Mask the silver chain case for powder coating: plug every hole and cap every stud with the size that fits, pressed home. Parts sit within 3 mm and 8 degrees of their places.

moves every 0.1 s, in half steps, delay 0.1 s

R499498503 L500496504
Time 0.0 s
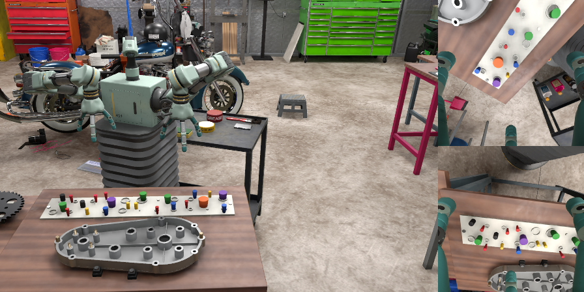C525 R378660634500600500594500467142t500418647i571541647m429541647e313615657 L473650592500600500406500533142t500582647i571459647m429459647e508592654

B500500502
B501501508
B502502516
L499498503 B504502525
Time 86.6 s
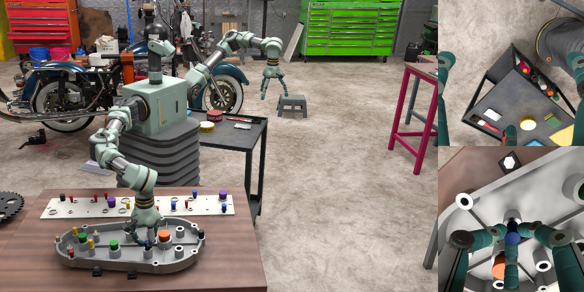C525 R450707512500600500451500587015t500486646i515509646m487508646e404646566 L574650740500600500444500417142t500582647i571459647m429459647e524592791

R497518503t500514493i481490489m519490489
R497524503t500517491i477488486m523488485
R499522503t500517491i477488486m523488485
R499534503t500519489i474487483m525486483
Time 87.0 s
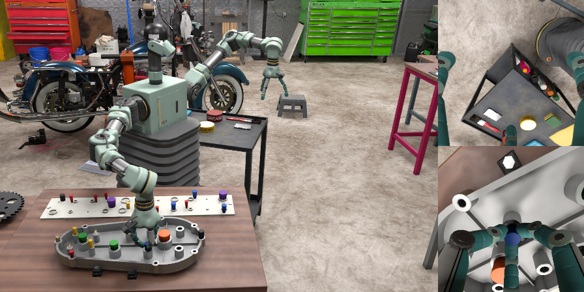C525 R450709512500600500451500587013t500487646i514508645m488508646e404647566 L574650740500600500444500417142t500582647i571459647m429459647e524592791

R499546503t500521487i472485480m527485480
R499546503t500523485i470483478m529482477
R499540503t500523486
R498514501m528483479
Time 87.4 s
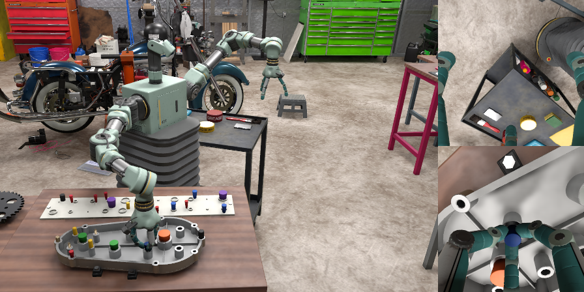C525 R450710512501600499451502587012t500488645i514507644m489507644e405648566 L574650742500600500444500417142t500582647i571459647m429459647e525592791

R498490501
R498486501
hold
Ri470483477m529482477
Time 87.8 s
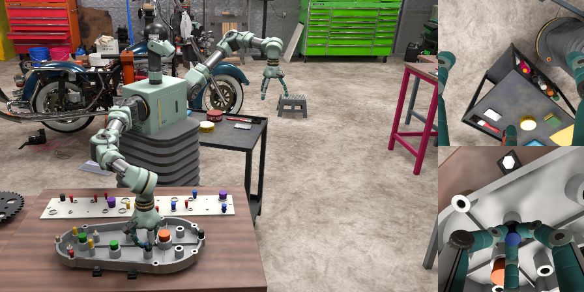C525 R450709512499600500451499587012t500488645i514508645m489508645e405647566 L574650740500600500444500417142t500582647i571459647m429459647e525592790

hold
hold
R499494503t500518490i476486485m523486484
R499496503t500506497i491495496m509495496
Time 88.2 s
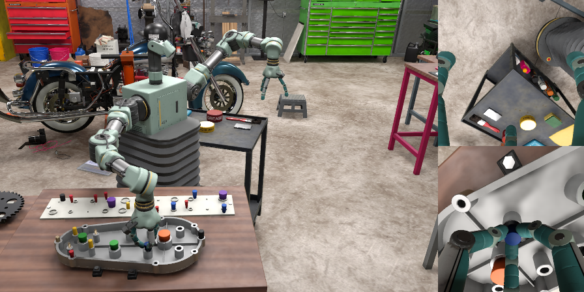C525 R450709512499600500450499587012t500488645i514508645m488508645e404647566 L574649740500600500444500417142t500582647i571459647m429459647e524592791

Rt500499500i501500500m499500500
R500492504t500498500i502501500m498501500
R498476507t500497499i502502499m498501499
R493458515t500497499i503502499m497502499
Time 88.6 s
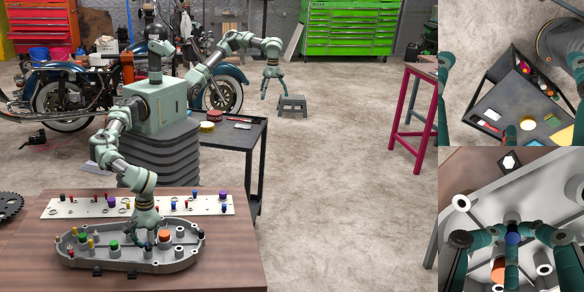C525 R450709512500600500450500587018t500485646i517509646m486509646e404647566 L574650740500600500444500417142t500582647i571459647m429459647e524592791

R480456544t500491500i506504500m494503500
R464466575m494503501
R451482603t500494501i502502501m495502501
R444490619m497501501
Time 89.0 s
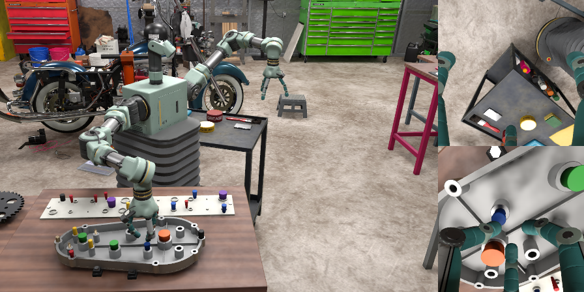C525 R446703520499600500450500587031t500477646i522512646m481512646e396644567 L574650740500600500444500417142t500582647i571459647m429459647e524592791

R443496628
R441498630502500499500
R443498630
R443498630
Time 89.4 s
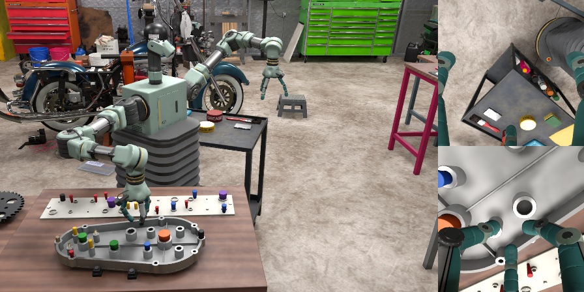C525 R437702541500600499450501587033t500475646i521512646m479512646e375645571 L574649740500600500444500417142t500582647i571459647m429459647e524592791

R441500630
R441502630
R441506628
R442512626e436514541
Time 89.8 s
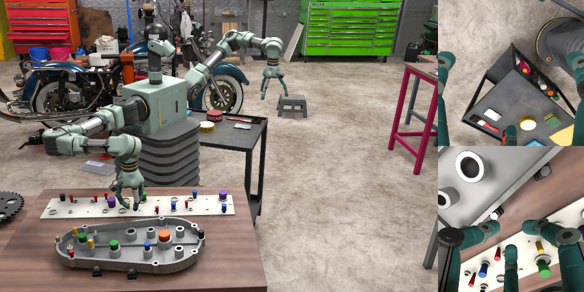C525 R427702563500600499450501587033t500475646i521512646m479512646e360647578 L574650740500600500444500417142t500582647i571459647m429459647e524592791

R447524617e444518538 Le502504495
R453534605
R466540576
R478544549
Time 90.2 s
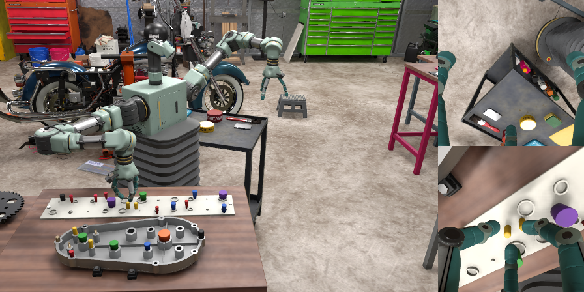C525 R419707583500600499450501587033t500475646i521512646m479512646e349650585 L574649740500600500444500417142t500582647i571459647m429459647e524592791

R487534524
R495518510
hold
hold
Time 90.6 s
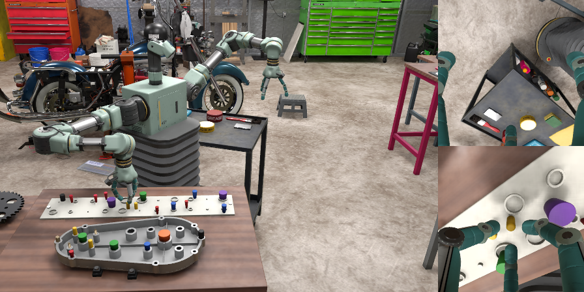C525 R417712587500600500451500587033t500475646i521512646m479512646e346650588 L574650740500600500444500417142t500582647i571459647m429459647e524592791

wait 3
R498498501
R497500499
hold
hold
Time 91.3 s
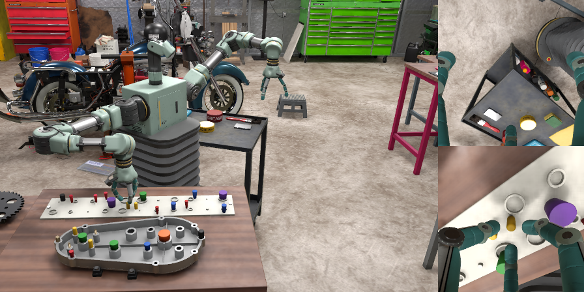C525 R417713587500600500450500587033t500475646i521512646m479512646e346650588 L574650740500600500444500417142t500582647i571459647m429459647e524592791

hold
R496510501t500502500i499499500m502499500
R496522501t500504500i497498500m504498500
R496528501t500504500i496498500
R499522503t500504500i496498500m504497500
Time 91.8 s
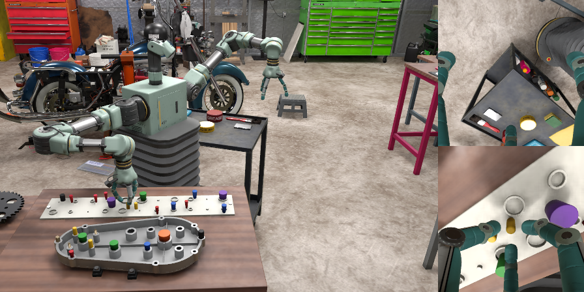C525 R416714587500600500450500587030t500477646i520512646m480512647e346650588 L574650740500600500444500417142t500582647i571459647m429459647e524592791

R499514503t500504500i496498500m504497500
Rt500504500i496498500m504497500
Rt500504500i496498500m504498500
Rt500504500i496498500m504498500
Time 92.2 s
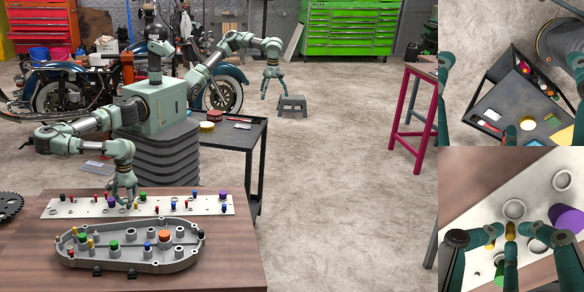C525 R416718587500600500450500587020t500482646i516509646m485508647e347650587 L574650740500600500444500417142t500582647i571459647m429459647e524592791

Rt500504500i496498500m504498500
R498494501t500504500i496497500m504497500
R498484501t500502500i496497500m502499500
R497470497i498498499m503498498
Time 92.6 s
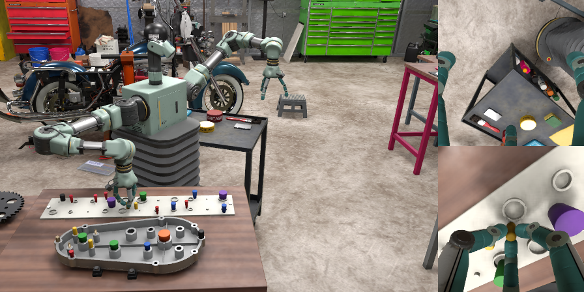C525 R416718587500600500450500587012t500486647i512507647m488507647e346650587 L574650740500600500444500417142t500582647i571459647m429459647e524592791

R492450484500494500500t500505497i494496496m508496495
R482434464500488500500i493496495m508495495
R471430438500484500500i495497497m506497497
R460434415500482500500t500504498i495498497e483498517
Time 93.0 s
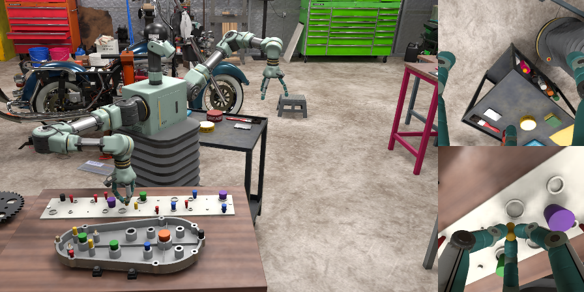C525 R415711584500600500448500585009t500487646i511506646m490506646e345649589 L574650740500600500444500417142t500582647i571459647m429459647e524592791

R454446398500482500500e487498511
R450458388500482500500e491496505
R450470386500482500500t500505498i494496497m506496497e499492498
R449478385498482501500i493496496m507495496
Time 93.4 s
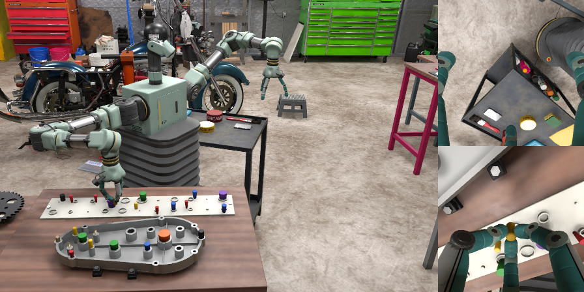C525 R408701568500600501439500580010t500487646i511507646m489506646e342649591 L574649740500600500444500417142t500582647i571459647m429459647e525592791

R449484385498482501500t500506497
R448490383498482501500
R446494383498482501500m508496496
R446496383498482501500
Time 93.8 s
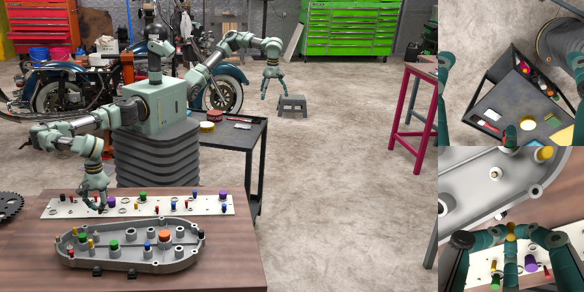C525 R399698547500600501431500573009t500487646i511507646m489506646e344647590 L574650740500600500444500417142t500582647i571459647m429459647e525592791

R447498385498482501500
R450498386498482501500
R454498393498482501500
R460498408498484501500
